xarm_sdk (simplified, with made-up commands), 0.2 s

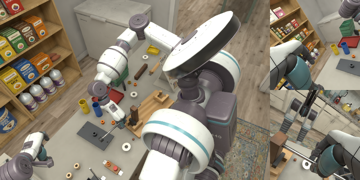R 403 98 994, 1 4 -100, -98 21 0, 4, tips 21 45 153, 34 69 154, 9 70 154. L 533 431 1155, 15 -16 -98, -77 60 -22, 47, tips 21 -11 153, 21 -104 154, 9 -54 93. Base. Camera -5 470 1907, 39 -52 -76, -84 -54 -6
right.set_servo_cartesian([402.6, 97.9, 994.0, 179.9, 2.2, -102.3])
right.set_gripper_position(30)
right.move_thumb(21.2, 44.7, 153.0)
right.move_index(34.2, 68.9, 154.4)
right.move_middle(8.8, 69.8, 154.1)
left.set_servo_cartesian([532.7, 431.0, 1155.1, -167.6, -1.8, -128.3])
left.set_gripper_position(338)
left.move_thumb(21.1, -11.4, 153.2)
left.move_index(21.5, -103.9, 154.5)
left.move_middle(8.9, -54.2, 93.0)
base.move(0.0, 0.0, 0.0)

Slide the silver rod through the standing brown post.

right.set_servo_cartesian([396.1, 65.1, 993.0, 179.8, 2.1, -102.3])
right.set_gripper_position(0)
right.move_thumb(23.7, 62.8, 146.9)
right.move_index(31.5, 59.9, 150.7)
right.move_middle(7.7, 61.1, 150.1)
left.set_servo_cartesian([532.3, 430.8, 1154.8, -167.7, -1.8, -128.3])
left.set_gripper_position(340)
left.move_thumb(21.3, -10.7, 153.2)
left.move_index(21.5, -104.0, 154.5)
left.move_middle(8.9, -54.2, 93.1)
base.move(0.1, 0.1, 0.0)
